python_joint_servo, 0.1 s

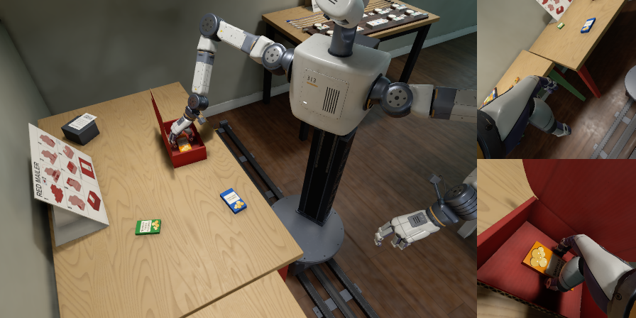R joints 41 100 -97 111 3 -28 110, 320 -562 25, -1 0 -100, 87 -50 0, 54, tips 15 9 125, 24 78 125, 7 78 125, -10 42 56, -22 41 51. L joints 39 107 -61 120 125 -38 -55, 369 402 198, 1 0 -100, -65 76 -1, 85, tips 15 4 124, 24 -97 125, 7 -97 125, -10 -41 66, -22 -39 59. Torso joints 752. Base. Camera 1040 347 1041, -55 -44 -71, -61 79 -1
right.servo_j([0.718, 1.749, -1.686, 1.937, 0.051, -0.497, 1.922])
right.gripper.move(0.054)
right.move_thumb(0.015, 0.009, 0.125)
right.move_index(0.024, 0.078, 0.125)
right.move_middle(0.007, 0.078, 0.125)
right.move_ring(-0.010, 0.042, 0.056)
right.move_little(-0.022, 0.041, 0.051)
left.servo_j([0.678, 1.872, -1.061, 2.097, 2.175, -0.656, -0.956])
left.gripper.move(0.085)
left.move_thumb(0.015, 0.004, 0.124)
left.move_index(0.024, -0.097, 0.125)
left.move_middle(0.007, -0.097, 0.125)
left.move_ring(-0.010, -0.041, 0.066)
left.move_little(-0.022, -0.039, 0.059)
torso.move(0.752)
base.move(0.000, 0.000, 0.000)

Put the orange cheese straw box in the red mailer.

right.servo_j([0.700, 1.807, -1.625, 1.988, 0.140, -0.493, 1.837])
right.gripper.move(0.076)
right.move_thumb(0.015, -0.003, 0.124)
right.move_index(0.024, 0.094, 0.125)
right.move_middle(0.007, 0.094, 0.125)
right.move_ring(-0.010, 0.041, 0.059)
right.move_little(-0.022, 0.040, 0.054)
left.servo_j([0.679, 1.873, -1.063, 2.097, 2.177, -0.655, -0.959])
left.move_index(0.024, -0.096, 0.126)
left.move_little(-0.021, -0.039, 0.059)
